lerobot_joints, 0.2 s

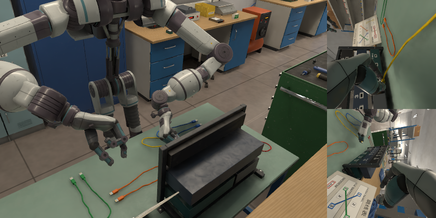R joints 57 80 -56 107 118 -31 -103, 671 -401 1126, 76 3 -64, 0 100 5, 13, tips 22 35 153, 23 81 155, 9 54 93. L joints 63 35 -107 118 -19 -74 36, 538 15 844, 70 38 -60, -50 86 -4, 0, tips 20 -45 153, 24 -74 155, 9 -56 79. Torso joints 564. Base. Camera 1205 -675 1710, -63 54 -57, 63 78 4
{"right_j1.pos": 56.6, "right_j2.pos": 80.4, "right_j3.pos": -55.9, "right_j4.pos": 107.2, "right_j5.pos": 118.0, "right_j6.pos": -31.5, "right_j7.pos": -103.1, "right_grip.pos": 11, "right_thumb_x.pos": 21.7, "right_thumb_y.pos": 34.7, "right_thumb_z.pos": 153.3, "right_index_x.pos": 23.0, "right_index_y.pos": 81.3, "right_index_z.pos": 154.8, "right_middle_x.pos": 8.7, "right_middle_y.pos": 54.4, "right_middle_z.pos": 92.8, "left_j1.pos": 63.4, "left_j2.pos": 34.8, "left_j3.pos": -107.5, "left_j4.pos": 118.2, "left_j5.pos": -19.5, "left_j6.pos": -74.4, "left_j7.pos": 36.2, "left_grip.pos": 0, "left_thumb_x.pos": 20.1, "left_thumb_y.pos": -45.4, "left_thumb_z.pos": 153.3, "left_index_x.pos": 23.8, "left_index_y.pos": -73.7, "left_index_z.pos": 155.5, "left_middle_x.pos": 8.9, "left_middle_y.pos": -55.7, "left_middle_z.pos": 78.6, "t1.pos": 564.2, "forward.pos": 0.0, "left.pos": 0.0, "turn_left.pos": 0.0}

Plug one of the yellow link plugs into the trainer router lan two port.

{"right_j1.pos": 56.7, "right_j2.pos": 80.5, "right_j3.pos": -55.7, "right_j4.pos": 107.3, "right_j5.pos": 118.1, "right_j6.pos": -31.5, "right_j7.pos": -103.1, "right_grip.pos": 10, "right_thumb_x.pos": 21.7, "right_thumb_y.pos": 34.0, "right_thumb_z.pos": 153.4, "right_index_x.pos": 23.5, "right_index_y.pos": 81.1, "right_index_z.pos": 154.9, "right_middle_x.pos": 8.7, "right_middle_y.pos": 54.3, "right_middle_z.pos": 92.6, "left_j1.pos": 66.1, "left_j2.pos": 31.9, "left_j3.pos": -108.4, "left_j4.pos": 115.9, "left_j5.pos": -18.0, "left_j6.pos": -66.1, "left_j7.pos": 34.2, "left_grip.pos": 0, "left_thumb_x.pos": 23.4, "left_thumb_y.pos": -61.3, "left_thumb_z.pos": 148.2, "left_index_x.pos": 26.1, "left_index_y.pos": -57.5, "left_index_z.pos": 150.2, "left_middle_x.pos": 8.9, "left_middle_y.pos": -55.8, "left_middle_z.pos": 78.5, "t1.pos": 563.3, "forward.pos": 0.0, "left.pos": -0.2, "turn_left.pos": 0.0}
